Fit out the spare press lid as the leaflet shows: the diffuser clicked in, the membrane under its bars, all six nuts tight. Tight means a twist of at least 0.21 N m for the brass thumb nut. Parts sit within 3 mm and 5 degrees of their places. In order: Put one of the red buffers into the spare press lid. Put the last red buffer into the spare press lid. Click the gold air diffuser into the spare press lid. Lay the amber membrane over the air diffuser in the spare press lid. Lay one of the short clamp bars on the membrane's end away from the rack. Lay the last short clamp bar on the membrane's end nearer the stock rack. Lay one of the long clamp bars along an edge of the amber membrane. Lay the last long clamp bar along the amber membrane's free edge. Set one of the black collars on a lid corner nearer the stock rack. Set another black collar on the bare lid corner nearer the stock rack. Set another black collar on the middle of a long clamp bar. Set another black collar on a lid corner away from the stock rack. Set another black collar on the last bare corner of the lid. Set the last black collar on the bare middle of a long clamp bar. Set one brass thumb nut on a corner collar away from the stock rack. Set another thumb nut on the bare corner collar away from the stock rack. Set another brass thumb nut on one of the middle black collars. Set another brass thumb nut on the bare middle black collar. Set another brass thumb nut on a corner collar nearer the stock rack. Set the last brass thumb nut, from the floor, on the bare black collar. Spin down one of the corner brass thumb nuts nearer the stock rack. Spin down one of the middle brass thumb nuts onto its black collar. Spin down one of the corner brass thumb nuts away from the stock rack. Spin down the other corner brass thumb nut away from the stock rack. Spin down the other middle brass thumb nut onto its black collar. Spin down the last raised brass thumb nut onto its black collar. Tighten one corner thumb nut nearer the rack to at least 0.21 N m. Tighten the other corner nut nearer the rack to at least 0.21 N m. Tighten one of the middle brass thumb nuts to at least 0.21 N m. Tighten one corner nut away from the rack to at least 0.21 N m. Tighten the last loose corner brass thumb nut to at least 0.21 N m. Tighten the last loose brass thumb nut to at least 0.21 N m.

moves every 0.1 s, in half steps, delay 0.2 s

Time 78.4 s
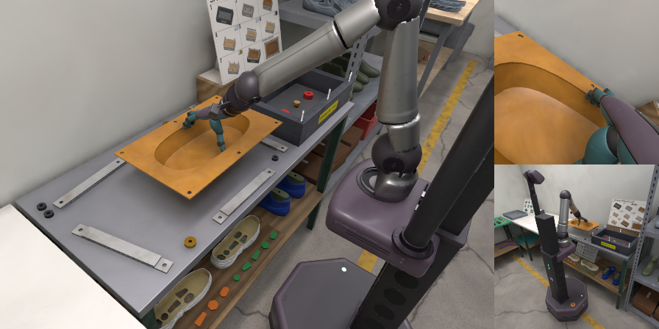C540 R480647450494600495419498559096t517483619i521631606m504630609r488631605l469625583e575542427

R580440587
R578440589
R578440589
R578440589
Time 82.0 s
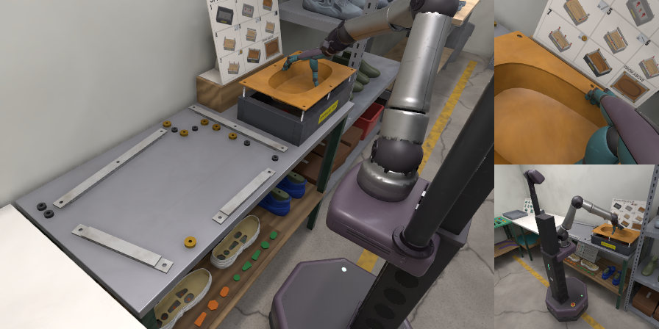C540 R559641544493600496421497561096t516483618i521630607m504630608r488630605l469625583e610549457

Rt509460461r490519481
R499496496502500499500
R500500494500500497500
R500502494
R500504497m499522483
R500504497
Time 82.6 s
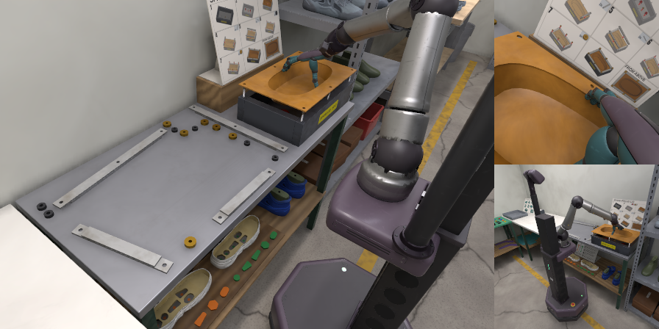C540 R559641544494600496421498561096t516483618i521630607m504630608r488630605l469625583e610549457

R500506497m499523483
R500506497
R500504497t509460461
R502500499r490520481
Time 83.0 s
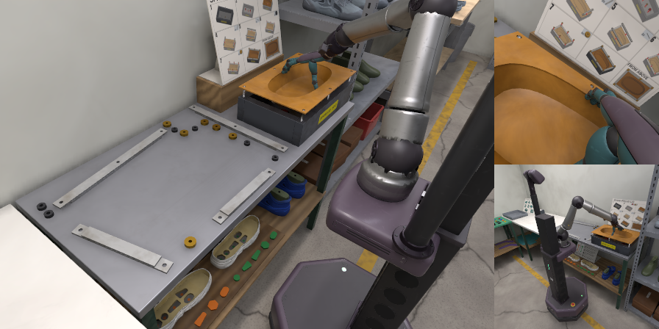C540 R559643544494600496421498561096t515483618i521630607m504630608r488631604l469625583e610550458

hold
Ri504509494
R500494497i504508494
hold
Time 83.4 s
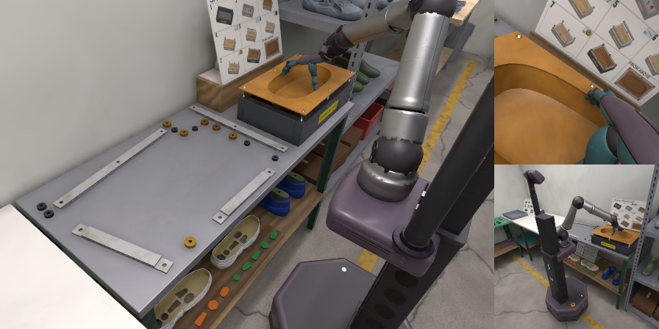C540 R559644544494600496421498561096t515483619i521630607m504630608r488631604l469625583e610550459

R500496497
R500508497t510459461
R500522497
R500532497
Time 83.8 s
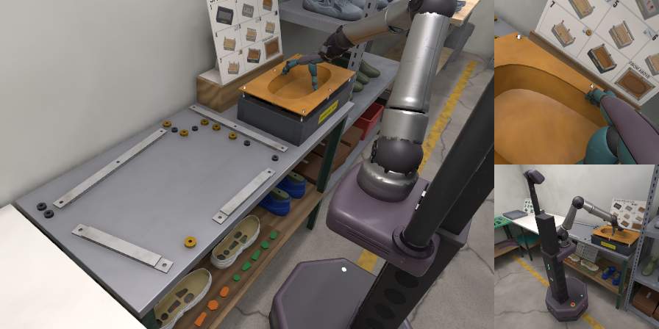C540 R559645544494600496421498561096t515484619i521630607m504630608r488631604l469625583e610550459

R502532499r489519481
R502526499
R502520496
R502510496
